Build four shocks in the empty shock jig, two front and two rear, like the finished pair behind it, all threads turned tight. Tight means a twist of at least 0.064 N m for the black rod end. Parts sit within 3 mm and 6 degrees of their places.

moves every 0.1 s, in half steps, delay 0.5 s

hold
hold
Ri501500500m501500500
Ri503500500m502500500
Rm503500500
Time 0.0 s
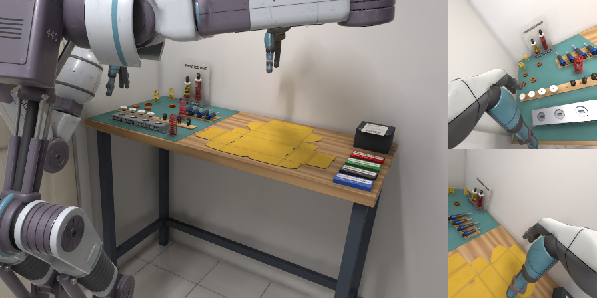C521 R547552602500600500519500598119t521486652i530630654m506630655e573494465 L404586622500600500481500402119t521513652i530370654m506370654e364623542

Ri503501500
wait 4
B496499500
B487495500
B475490500
B462486500
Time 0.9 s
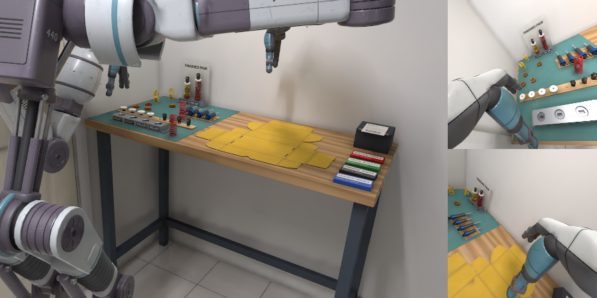C521 R547552602500600500519500598119t521486652i534630654m509630655e573494465 L404586622500600500481500402119t521513652i530370654m506370654e364623542

B452482500
B444479500
B440478500
B440478500
B443479501
B448481501
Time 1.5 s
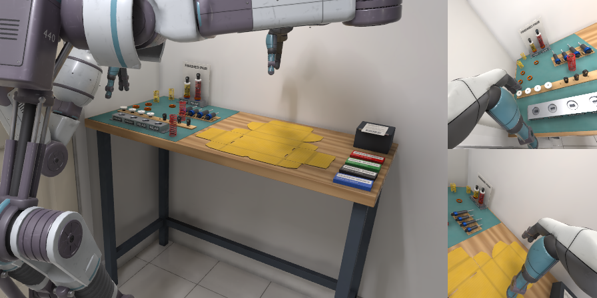C521 R548552593500600500519500598119t521486652i534630654m509630655e575493455 L405587614500600499481499402119t521513652i530370654m506370654e366623532

B456484500
B466487500
B479492500
B491497500
hold
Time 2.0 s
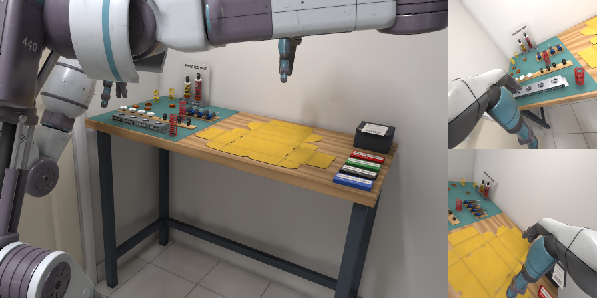C521 R554551560500600500519500598119t521486652i534630654m509630655e580494423 L411586580500600500481500402119t521513652i530370654m506370654e371623500

hold
hold
hold
hold
hold
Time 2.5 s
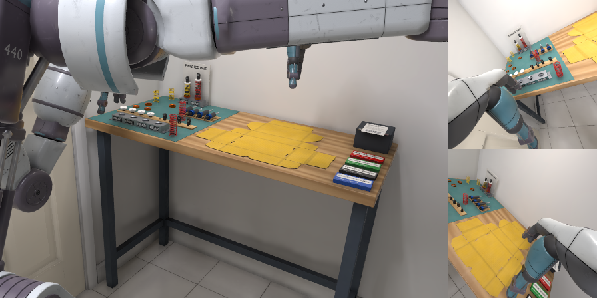C521 R557551542500600501519499598119t521486652i534630654m509630655e583494406 L414585563500600501481501402119t521514652i530370654m506370654e374623483

hold
hold
R470532491500494500500t500503501i500496501m500497500 L497546499514500498500t500497501i500503501m500503500e423522456
R441562477501486502500t500506501i500493501m500493500e504526494 L498590494526500496500t500494501i500507501m500507500e343532413
R425580470501484502500t500510501i500490501m500490500e500510496 L492612480527500493500t500490501i500510501m500510500e312526391
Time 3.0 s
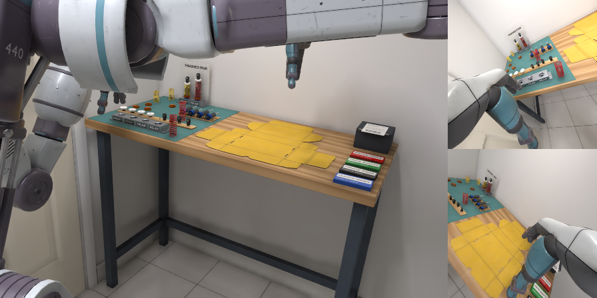C521 R556552544500600500519500598119t521486652i534630654m509630655e583494407 L413586564500600500481500402119t521513652i530370654m506370654e374623483

R426570472501484502500t500511501i500490500m500489500e502508499 L487602469525500492500t500489501i500510500m500511500e358514375
R426580472499484503500t500511500i500490500m500489500e505542502 L479600450515500494500t500489500i500510500m500511500e418516354
R434576477499484503500t500511500i500490500m500489500e506586500 L479586437t500489500i500510500m500511500e447510362
R453552491499486503500t500511500i500490500m500489500e503630503 L482558445t500490500i500511500m500511500e459500400
R464524508501488502500t500511500i500489500m500489500 L484536461t500490500i500511500m500511500e470496437
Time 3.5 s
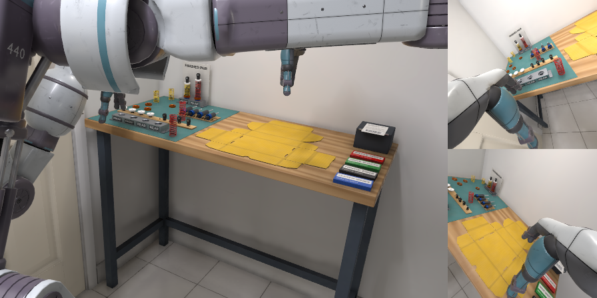C521 R551559542499600500514500599117t521489653i534626655m509627654e584497406 L413596564500600509481509402117t522511653i530374655m506373654e358627475

R465508521501488502500t500511500i500489500m500489500 L486524471500500500500t500489500i500511500m500511500
R467512520498488501500t500510500i500489500m500489500 L487524473t500490500i500511500m500512500
R472508520498490501500t500509500i500489500m500488500 L489522472t500491500i500511500m500512500
R472504522498490501500t500509500i500489500m500488500 L486524465t500491500i500511500m500512500
R468492539499486503500t500509500i500489500m500488500 L480532452t500491500i500511500m500511500
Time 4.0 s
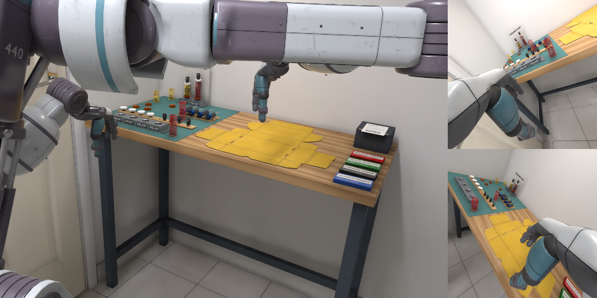C521 R533577536498600500500500600084t522506653i534610655m509610654e584512406 L409618552504598520482521404083t522494653i530391655m506390654e335629444

R463480558501482502500t500509500i500489500m500489500 L476538441t500491500i500511500m500511500
R457474574500478500500t500510500i500494500m500495500 L471546430t500490500i500506500m500510500
R453470584498476501500t500510500i500494500m500495500 L467552420t500489500i500506500m500505500e441458394
R448468589499474503500t500508498i499494498m500495498 L464556413t500498499i500504499e437446390
R447466591499474503500t500500499i500498500m500499500 L463556411t501487496i500513497m500505498
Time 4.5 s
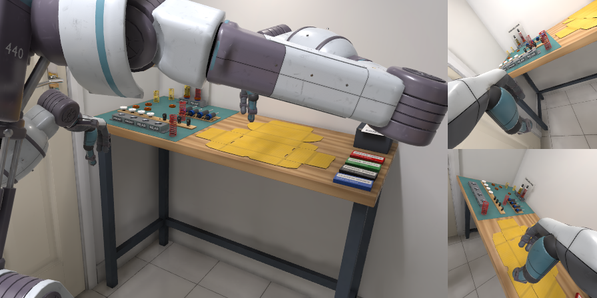C521 R525579541497600499490500600051t522521653i534593655m509592655e582539414 L405624544504598520482521404051t522480654i530408655m506408655e329628432

R449466590499474503500t500501500m500499500 L462556414496500502500t500499500i500502500m500502500
R448466589499474503500t500507499i500497500m500497500 L462556414488500503500t500498501
R449468590501474502500t502520495i499491497m500491497 L463556416482500503500t499501502
R447468591501474502500t500499500i500501500m500501500 L466556417482500503500t500491498i500506498m500503499e459446448
R449468590501474502500t499494502i500504501 L465556415482500503500t500499500i500499500m500499500
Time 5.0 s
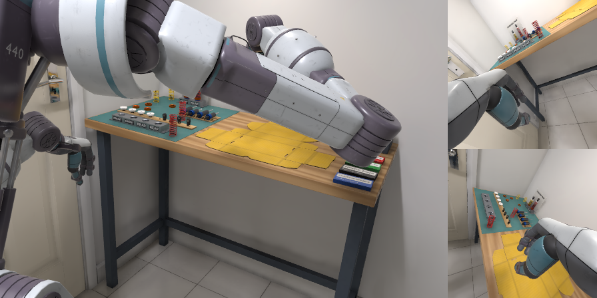C521 R514572560495600498470500595026t522535653i534580655m509581654e573559442 L398636525504598520482521404026t522466653i530420655m506420655e316618406

R449466590499474503500t499489503i501506502 L463556416480500504500i500499500m500499500
R459474569501480502500 L471542434484500502500
R480486534 L486520467
hold
hold
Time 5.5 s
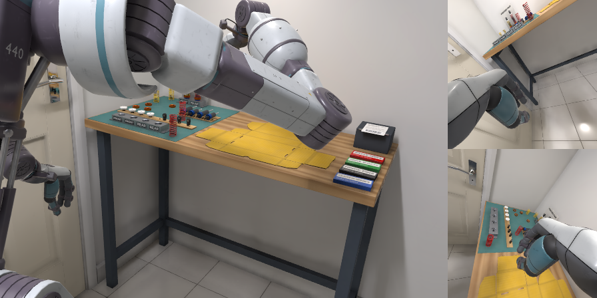C521 R500563584493600495448501585007t523547650i533574653m509575652e559562475 L388651502502599510482511402018t522461653i530423654m506422654e305603384

hold
hold
R498502501 L499500503
R498502501 L499500503
L499500503
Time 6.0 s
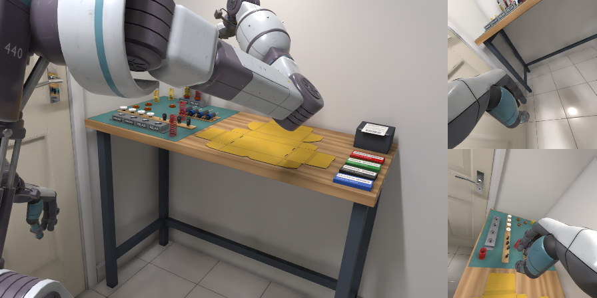C521 R492558598493600494436500577024t521536653i534580655m509580654e549558492 L382659488501600500481500402020t522462653i530422654m506422654e300594377

hold
hold
hold
B504500500
B514500499
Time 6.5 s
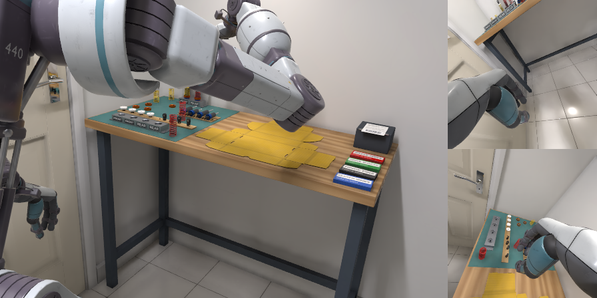C521 R492558598493600494437500577024t521536653i534580655m509580654e549559491 L382659488500600500481500402020t522462653i530422654m506422654e300594377

R502502504 B529500499
L502502506498500501500 B543500499
B554501499
B559501498
L499502503 B560500498
B555500499
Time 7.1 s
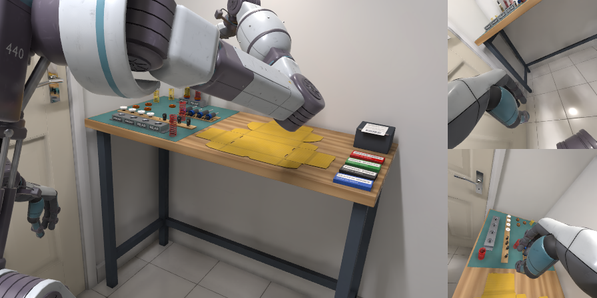C521 R492557599493600495437499578024t521536653i534580655m509580654e550559493 L382659490500600501481501402020t522462653i530422654m506422654e300594379

B547500499
B535500499
R498496494500500500500 B520500499
hold
hold
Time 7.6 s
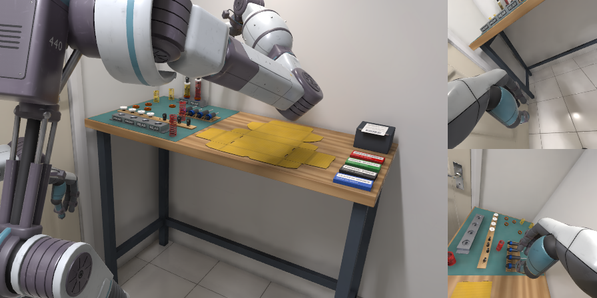C521 R499559627493600494437500578024t521536653i534580655m509580654e555559519 L388659518500600500481500402020t522462653i530422654m506422654e305595407

hold
hold
hold
hold
hold
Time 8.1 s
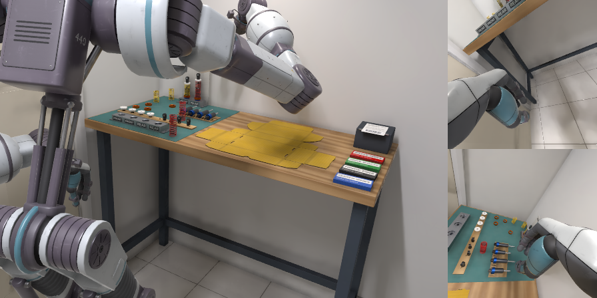C521 R502559643492600493437500578024t521536653i534580655m509580654e558559535 L391659535500600499481499402020t522462653i530422654m506422654e308595423

hold
hold
hold
hold
Re517480493
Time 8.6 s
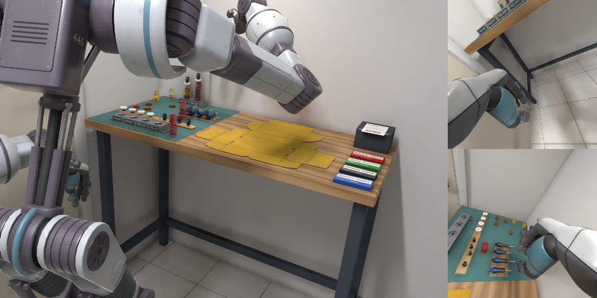C521 R502559642493600494437500578024t521536653i534580655m509580654e558559534 L391659533500600500481500402020t522462653i530422654m506422654e308595423

Re531456487
Re539442484
Re537440485
Re535442486
Re531442485
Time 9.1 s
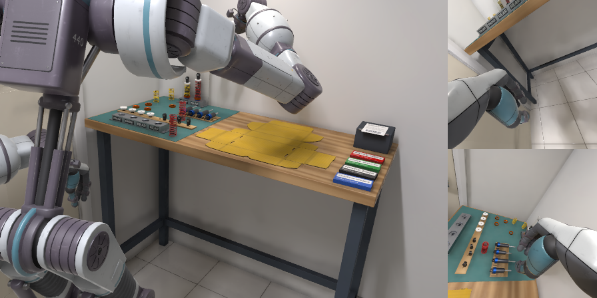C521 R502558642493600494437500578024t521536653i534580655m509580654e558559535 L391659533500600500481500402020t522462653i530422654m506422654e308595423

Re527442487
Re523442488
Re520444490
Re518444491
Re516444491
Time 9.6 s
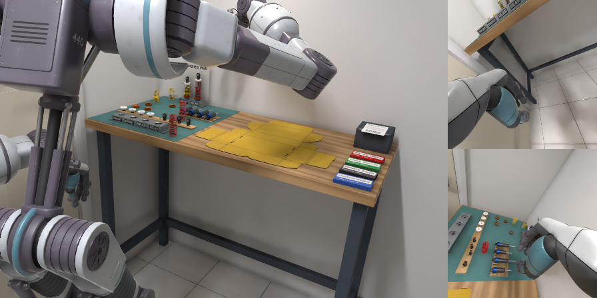C521 R502558642493600494437500578024t521536653i534580655m509580654e567545531 L391659533500600500481500402020t522462653i530422654m506422654e308595423

Re512446493
Re510444494
Re508444494
Re507446495
Re504446494
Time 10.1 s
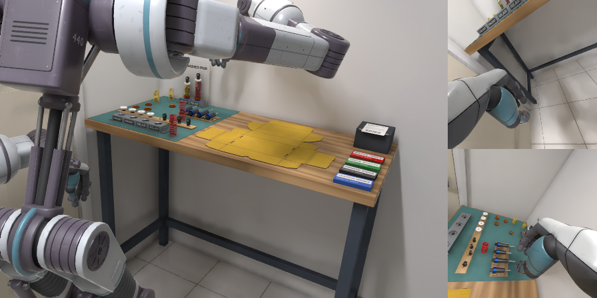C521 R502558642493600494438500578024t521536653i534580655m509580654e573529528 L391659533500600500481500402020t522462653i530422654m506422654e308594423

R502500499e501458497
hold
hold
hold
hold
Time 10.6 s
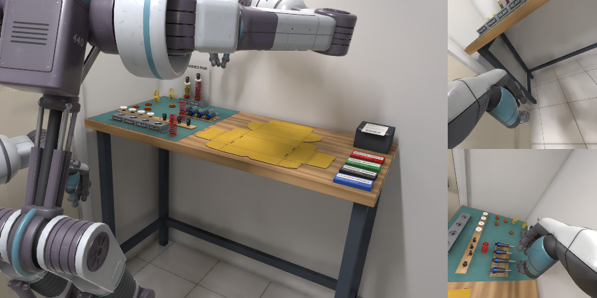C521 R502558642493600494438500578024t521536653i534580655m509580654e575515527 L391659533500600500481500402020t522462653i530422654m506422654e308595423

hold
R477530518500490500500
R455558538498482501500
R442578548496480502500
R445572551498480501500e451534564
R446572546498478501500e444534564
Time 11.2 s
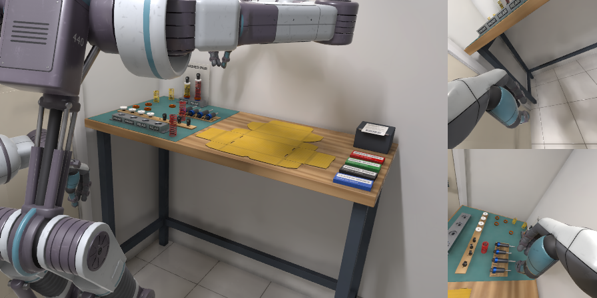C521 R502558642492600494438500578024t521536653i534580655m509580654e576510526 L391659533500600500481500402020t522462653i530422654m506422654e308594423

R447568544501478502500e442538563
R445570544501480502500
R447570546500480500500
R450564542500482500500
R458556535498484501500
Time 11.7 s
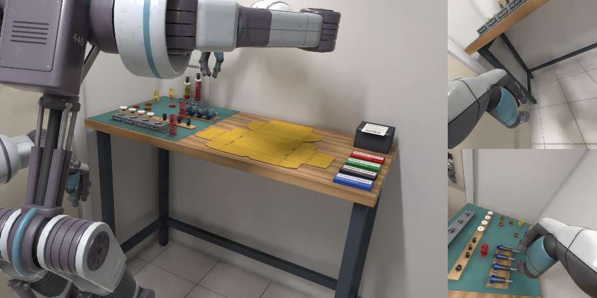C521 R492572651492599491428501569024t521536653i534580655m509580654e567517539 L391659533500600500481500402020t522462653i530422654m506422654e308595423

R471538525500490500500
R482522514500494500500
R492508508
R496504502
hold
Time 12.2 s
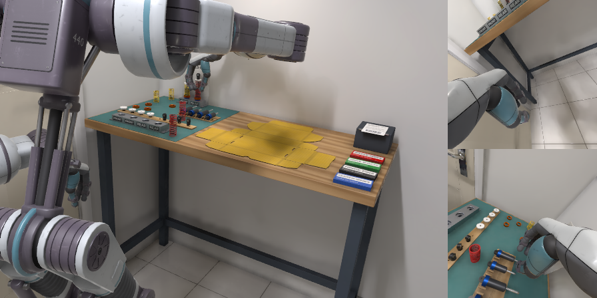C521 R478590662493599489416500554024t521536653i534580655m509580654e550528555 L391659533500600500481500402020t522462653i530422654m506422654e308595423

hold
hold
hold
hold
R502498499
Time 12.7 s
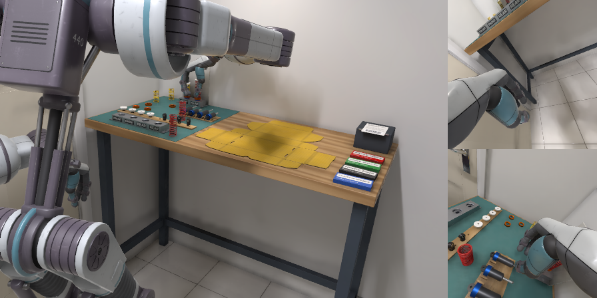C521 R473596666493599488413500549024t521536653i534580655m509580654e542532560 L391659533500600500481500402020t522462653i530422654m506422654e308595423

hold
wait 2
R492518486500492500500e501504497
R485536474500486500500e502514495
R483546468500482500500e500524494
R484544472501484502500e498524494
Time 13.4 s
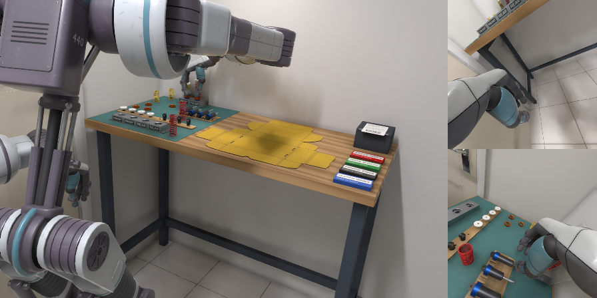C521 R474596666494599488413500549024t521536653i534580655m509580654e543532560 L391659533500600500481500402020t522462653i530422654m506422654e308595423

R488540481501490502500
R494540490500496500500
R495530498
R495520504
R497516503
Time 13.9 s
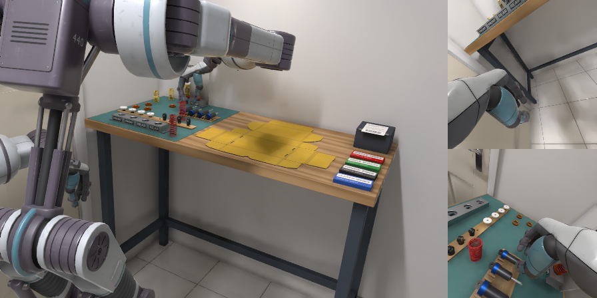C521 R471603661495599488409500540024t521536653i534580655m509580654e543535559 L391659533500600500481500402020t522462653i530422654m506422654e308595423

R496514502
R498510501t500502500i500498500m500499500
Rt500505500i500494500m500496500
hold
Ri500494500m500496500
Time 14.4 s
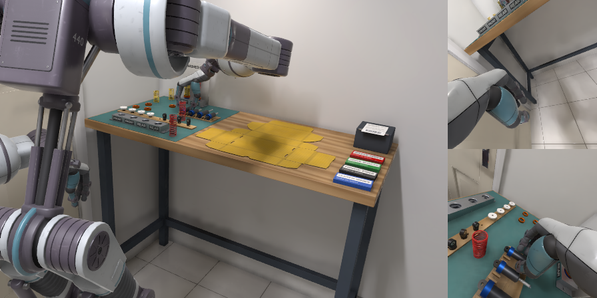C521 R469611659495599488407500538024t521536653i534580655m509580654e541540559 L391659533500600500481500402020t522462653i530422654m506422654e308594423

Rt499503500i500499500m500496501
Rt499501499m500496500
Rm500495500
Rt500503499i499498499m500499499
Rt500512497i499494498m500497498
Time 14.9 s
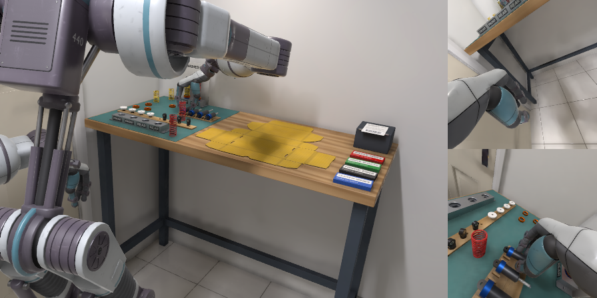C521 R469611660495599488407500538019t522537654i534576655m509577654e540540559 L391659533500600500481500402020t522462653i530422654m506422654e308594423

Rt501521495i498490497m500494497
Rt502527492i498488496m500490496
R497510499
Ri498488496
hold
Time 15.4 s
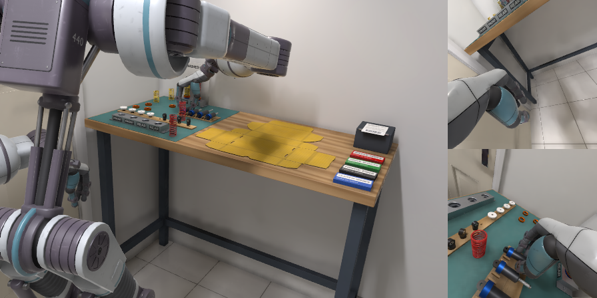C521 R469611660495599488407500538018t522536653i534575655m509573654e540540559 L391659533500600500481500402020t522462653i530422654m506422654e308594423

hold
R497500499
R497486499
R498464501503500501500
R500442500506500500500e520466496
R500434496517502493500
R495436489528502489500
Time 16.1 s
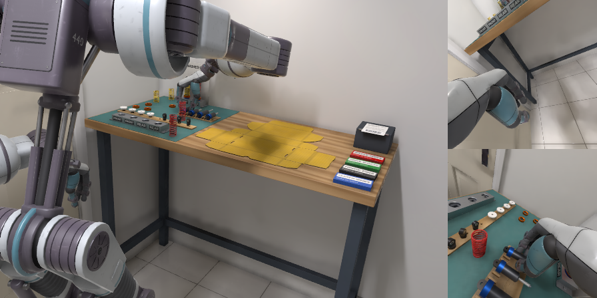C521 R469611660496599488407501538014t522538653i533574655m510572654e540540559 L391659533500600500481500402020t522462653i530422654m506422654e308594423

R486450477533502486500
R479466465535504486500
R474482457535504486500e548460463
R469490452535502486500
R465496447535502486500
